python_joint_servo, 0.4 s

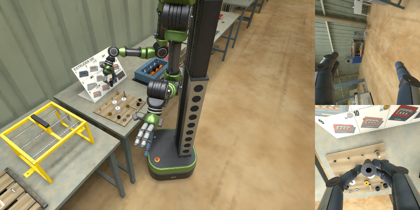R joints -10 -3 104 26 -70 139, 484 -106 1005, 0 1 -100, -66 -75 -1, 19, tips 0 -18 145, 12 19 146, -12 18 146. L joints 68 -5 135 0 -100 0, 261 664 1246, 36 87 -34, -13 -32 -94, 126, tips 0 75 145, 12 -74 147, -12 -74 147. Torso joints 833. Base. Camera 252 1067 1846, -8 -73 -68, -100 10 1
right.servo_j([-0.167, -0.055, 1.821, 0.452, -1.219, 2.421])
right.gripper.move(0.019)
right.move_thumb(0.000, -0.018, 0.145)
right.move_index(0.012, 0.019, 0.146)
right.move_middle(-0.012, 0.018, 0.146)
left.servo_j([1.191, -0.089, 2.357, 0.007, -1.741, -0.005])
left.gripper.move(0.126)
left.move_thumb(0.000, 0.075, 0.145)
left.move_index(0.012, -0.074, 0.147)
left.move_middle(-0.012, -0.074, 0.147)
torso.move(0.833)
base.move(0.000, 0.000, 0.000)

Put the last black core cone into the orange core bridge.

right.servo_j([0.102, -0.212, 2.031, 0.453, -1.284, 2.428])
right.gripper.move(0.004)
right.move_thumb(0.000, -0.007, 0.141)
right.move_index(0.012, 0.009, 0.143)
right.move_middle(-0.012, 0.010, 0.144)
left.servo_j([1.188, -0.089, 2.356, 0.005, -1.741, -0.004])
